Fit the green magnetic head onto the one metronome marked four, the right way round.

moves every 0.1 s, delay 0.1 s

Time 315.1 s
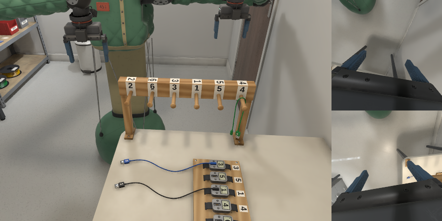C536 R433600457500600500600500504110e309562477 L568600513500600500600500504110e626580619

R499499501 L499498501
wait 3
L499499501
L499499500500501500500
hold
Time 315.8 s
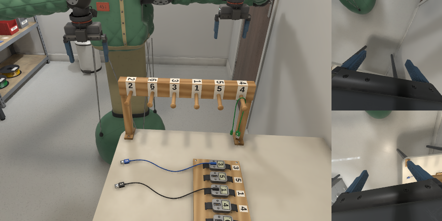C536 R433600457500600500600500504110e309562477 L568600513500600500600500503110e626580618

L498499500499501500500
L498499500499501500500
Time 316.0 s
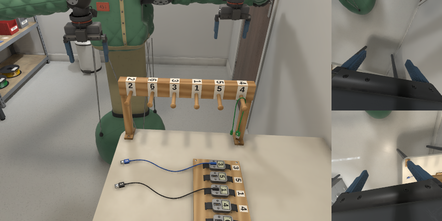C536 R433600457500600500600500504110e309562477 L568600512500600500600500503110e626580618

L499499500500502501500
L499499500500502501500e500501494
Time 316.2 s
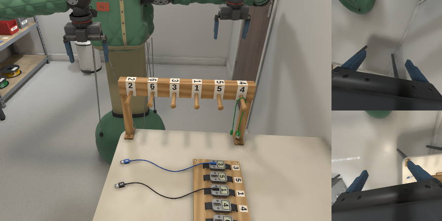C536 R433600457500600500600500504110e309562477 L568600512499600500600501501110e626580618

L499499500500502500500e501502495
L499499499500502500500e501501494
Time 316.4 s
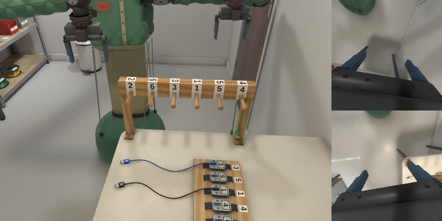C536 R433600457500600500600500504110e309563477 L568600512499600500600501500110e626581618

L499499499500502501500
L498499499499503501500
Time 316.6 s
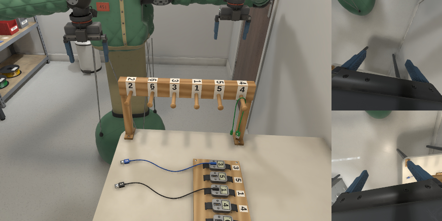C536 R433600457500600500600500504110e309562477 L568601511498600500600502498110e626582617

L498500499499503501500
L498499499499503501500e500502494
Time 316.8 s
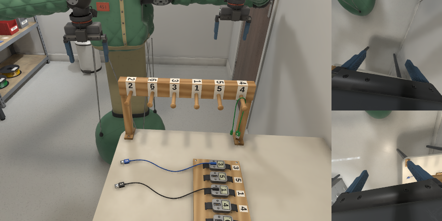C536 R433600457500600500600500504110e309562477 L567601511498600499600502496110e626582618

L498499498500503501500e501502493
L499500498500503501500e501500495
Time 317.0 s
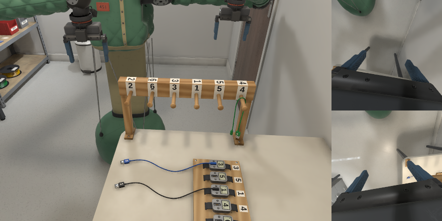C536 R433600457500600500600500504110e309563477 L567601510497600499600503493110e626583617

L498500498499504500500e501499496
L498500498499504500500e501501495
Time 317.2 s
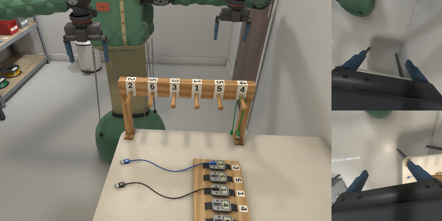C536 R433600457500600500600500504110e309562477 L567601510496600499600504491110e626583617

L498500498499504501500e500501494
L498500497499504501500
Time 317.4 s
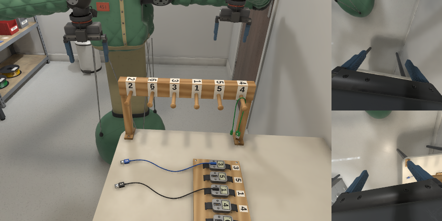C536 R433600457500600500600500504110e309562477 L567602509496600499599504488110e626585616

L498500497499504501500e500500492
L498500497499505501500
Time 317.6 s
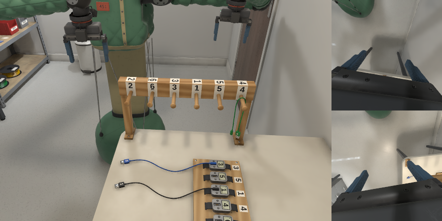C536 R433600457500600500600500504110e309562477 L567602508495600498599505485110e626585615

L498499496499505501500e501501494
L497500496499505501500e500500491
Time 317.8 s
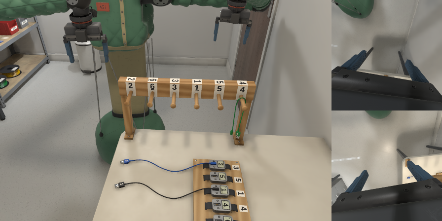C536 R433600457500600500600500504110e309562477 L567602507494600498598506481110e626586614

L497500496499505501500e501501493
L497500496499505502500e500501492
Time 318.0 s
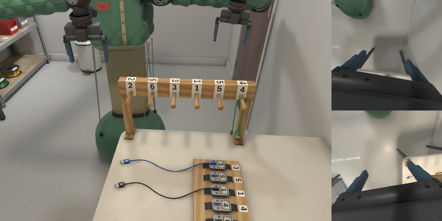C536 R433600457500600500600500504110e309563477 L566603506493600497597506477110e626587613

L497500496499506502500e500500492
L497500496499506501500e501499493
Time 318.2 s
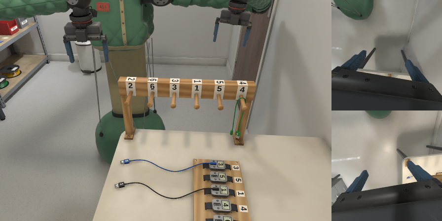C536 R433600457500600500600500504110e309562477 L566603505491600497596508473110e626588612

L497500496499506501500e501500493
L497500495499506501500e501500493
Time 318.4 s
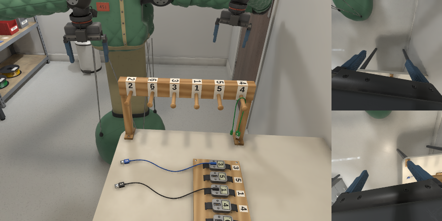C536 R433600457500600500600500504110e309563477 L565604504490599497595508469110e626589611

L496500495498506501500e500500492
L496500494498507501500e501499492
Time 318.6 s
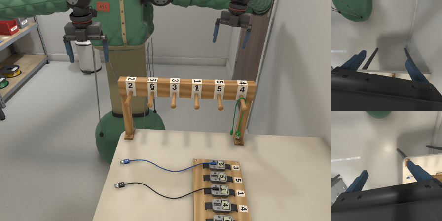C536 R433600457500600500600500504110e309562477 L565604502489599496593509464110e626590610

L496500494499507501500e501499490
L496500494499507501500e501499490
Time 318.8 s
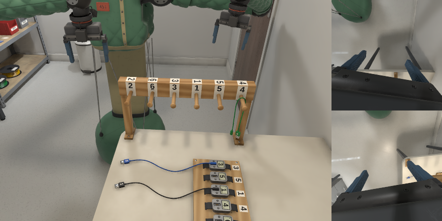C536 R433600457500600500600500504110e309562477 L564605501488599496591509459110e626591608

L496499494498507501500e501499493
L496500494498507501500e501499493
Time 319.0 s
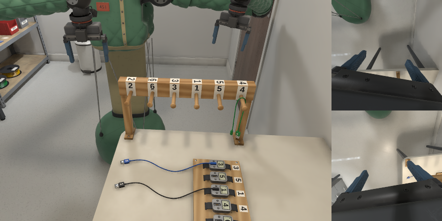C536 R433600457500600500600500504110e309562477 L564605499487599496589509454110e626592607

L496499494498507501500e500498490
L495500494498508501500e500498489
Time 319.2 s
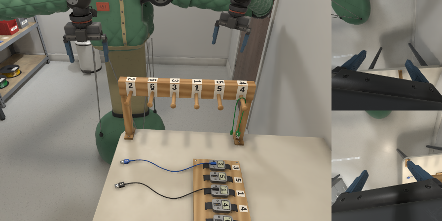C536 R433600457500600500600500504110e309562477 L563605498486599495586509450110e626593605

L495500493498508501500e501497491
L495500493498508501500e501496491
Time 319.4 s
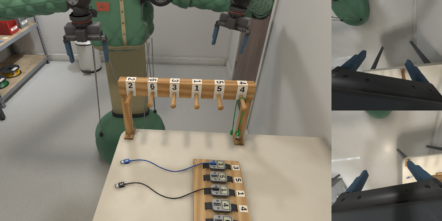C536 R433600457500600500600500504110e309562477 L562605496485599495582509444110e626593604

L495499493498508501500e501496491
L495499493498508501500e500496488
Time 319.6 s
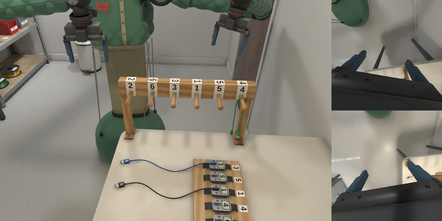C536 R433600457500600500600500504110e309562477 L561606494484599494579509439110e625594602

L495498492498508500500e501496489
L495498493498508500500e501496490
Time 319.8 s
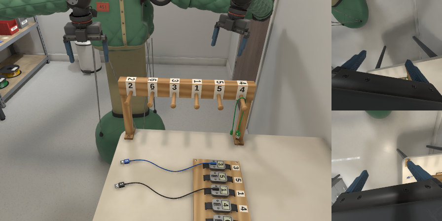C536 R433600457500600500600500504110e309562477 L560606492484598494575509434110e625594600

L494498493498509501500e501495490
L494499493498509501500e501495490
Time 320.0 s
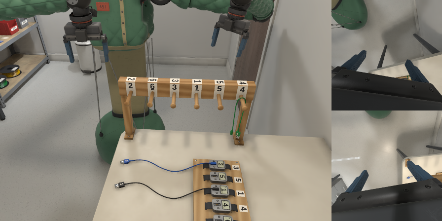C536 R433600457500600500600500504110e309562477 L559606490482598494570508429110e625594598

L495498492498508500500e501495489
L495498492497508500500e500496489
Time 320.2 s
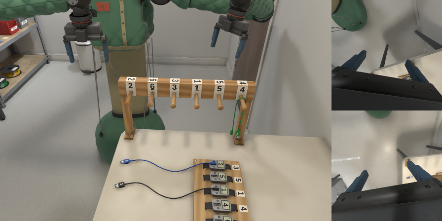C536 R433600457500600500600500504110e309562477 L558606488482598494566507425110e625594596

L494498492497509500500e500497489
L494498493497509500500
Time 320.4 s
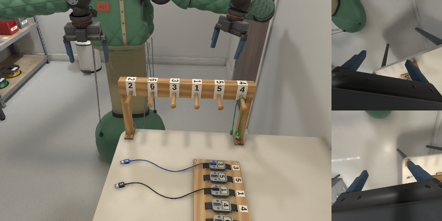C536 R433600457500600500600500504110e309562477 L557606486481598493561506421110e625593594

L494497493498509500500
L494497492498509500500e499500485
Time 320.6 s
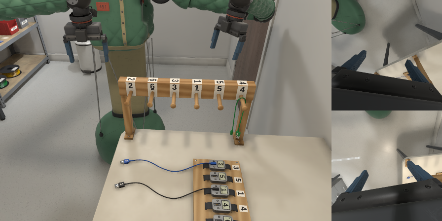C536 R433600457500600500600500504110e309562477 L556605484481598493555505417110e625592592

L495497492497509500500e499499487
L495497492497510500500e498502486
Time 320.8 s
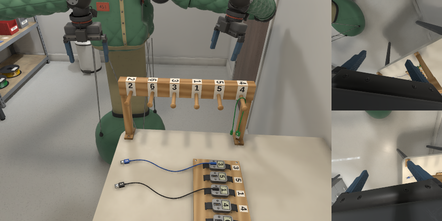C536 R433600457500600500600500504110e309562477 L555605482480598493550503413110e625591590

L495496492497510499500e498504485
L494496492497509499500e497503483
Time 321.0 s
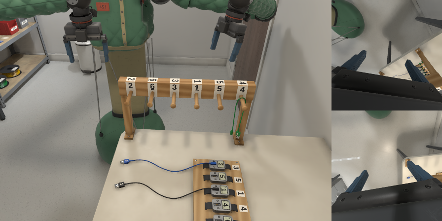C536 R433600457500600500600500504110e309562477 L554605480480598492543501410110e625590588

L494496492497509499500e497505484
L494496492497509499500e497504484
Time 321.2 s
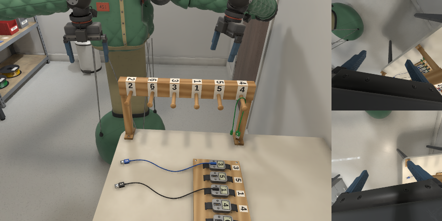C536 R433600457500600500600500504110e309562477 L553604478480598492537499407110e625589585

L495496492497509499500e497502484
L495496492498509499500e498502485
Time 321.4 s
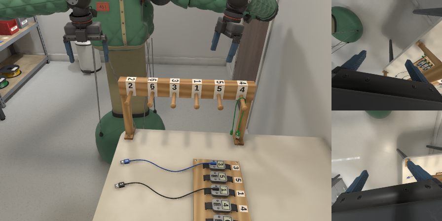C536 R433600457500600500600500504110e309562477 L552604476481598491530497405110e625588583

L495495492498509499500e498500485
L495495492497509499500e497500485
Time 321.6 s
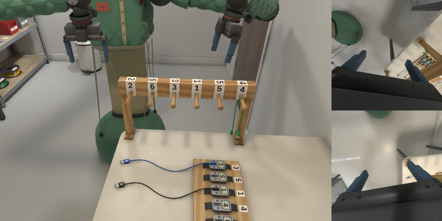C536 R433600457500600500600500504110e309562477 L551603474481598491523496403110e625587581

L495495492497509499500e497500485
L495495492497509499500e497499485
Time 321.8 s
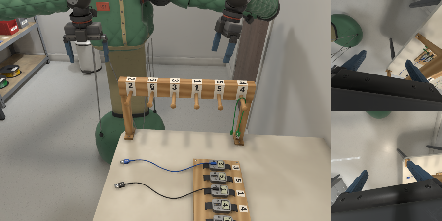C536 R433600457500600500600500504110e309562477 L550603472481598491517494402110e625586579

L496494492497509498500e498497486
L496494493498509498500e498497486
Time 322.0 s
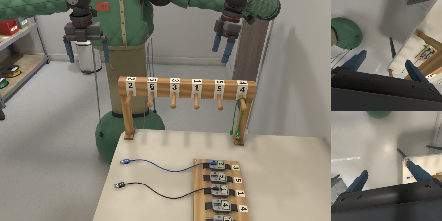C536 R433600457500600500600500504110e309562477 L550602470481598490510492401110e625585577

L497494493498509498500e498498487
L497494492497509498500e497497486
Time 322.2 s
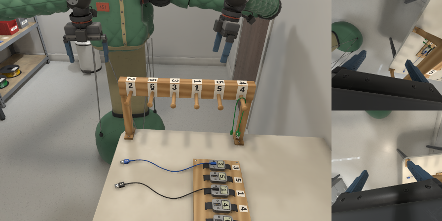C536 R433600457500600500600500504110e309562477 L549601468482598490503490401110e624583575

L497494493497509498500e498496488
L497494494498509498500e498495488
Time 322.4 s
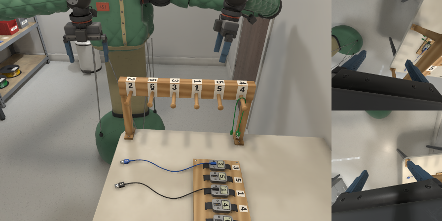C536 R433600457500600500600500504110e309562477 L549600466483598489496488401110e624582574

L497493493498508498500e498494488
L498493493498508498500e498493488
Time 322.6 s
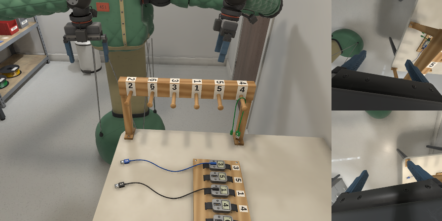C536 R433600457500600500600500504110e309562477 L548599465484598489489487401110e624580572

L499494494498508498500e497493488
L499493494497508497500e498493490
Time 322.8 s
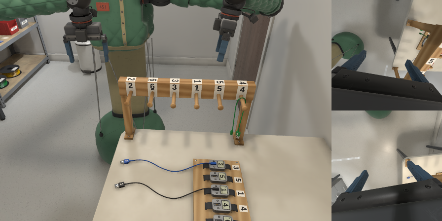C536 R433600457500600500600500504110e309562477 L548598463484598489483486402110e624578571

L499492494497508497500e498492490
L499493495498508497500e499493491
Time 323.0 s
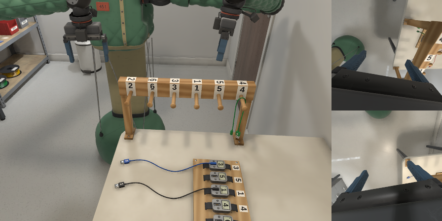C536 R433600457500600500600500504110e309562477 L548597461486598488477485404110e624575570

L500493494498508498500e497492489
L501493494498508498500e498492491
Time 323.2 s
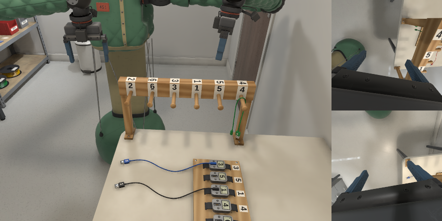C536 R433600457500600500600500504110e309562477 L548596460487598487471484406110e624573568

L501493495498507497500e499491493
L501493496498507497500e498491491
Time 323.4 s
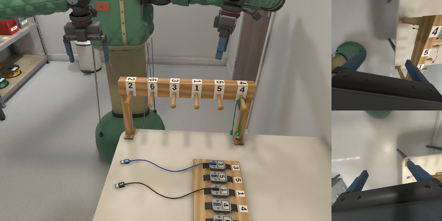C536 R433600457500600500600500504110e309562477 L549595459488598487466483408110e623571568

L501491495498507497500e499491492
L502492496498507497500e498492492
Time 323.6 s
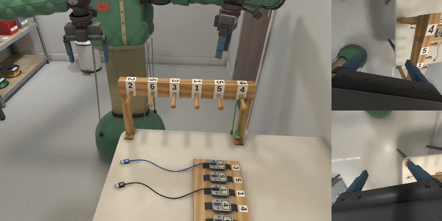C536 R433600457500600500600500504110e309562477 L549593457489598486460483410110e623569567

L502493496498507497500
Re503502499 L503493496499507497500e498490493
